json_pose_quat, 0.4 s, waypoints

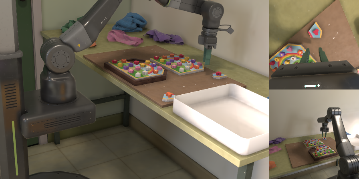R 692 -176 85, -1 0 -100, -53 -85 0, 32. Base. Camera -519 -1417 632, 52 77 -38, 84 -54 4
{"arm": {"position": [0.692, -0.176, 0.085], "rotation": [0.000, -0.961, 0.276, 0.003], "gripper": 0.032}, "base": [0.000, 0.000, 0.000]}

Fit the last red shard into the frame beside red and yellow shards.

{"arm": {"position": [0.735, -0.217, 0.061], "rotation": [-0.001, -0.936, 0.351, -0.002]}}
